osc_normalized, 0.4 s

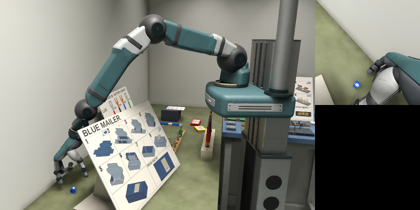R 636 245 873, -29 15 -94, 96 1 -30, 52, tips 15 0 125, 15 92 126, 6 43 75. Base. Camera 328 1060 1339, 2 -97 -25, -100 -2 0

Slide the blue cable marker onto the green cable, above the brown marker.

[0.012, 0.032, -0.091, 0.000, 0.000, 0.000, 0.37, 0.002, 0.078, -0.001, -0.001, -0.074, 0.002, 0.000, 0.000, 0.000, 0.000, 0.000, 0.000]
